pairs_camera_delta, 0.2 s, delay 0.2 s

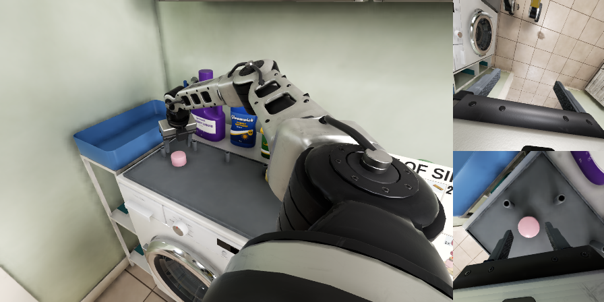R -173 -18 783, -17 61 77, 87 -27 41, 66. L -365 84 -15, 0 82 57, -45 50 -74, 110. Base. Head -63 34. Camera 512, 0 -83 -56

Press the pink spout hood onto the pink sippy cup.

R: position x=-4 y=+0 z=+1 rotation rx=+0.2 ry=-0.1 rz=+0.2 | L: position x=+0 y=+0 z=+0 | base forward=+0 left=+0 turn_left=+0.0
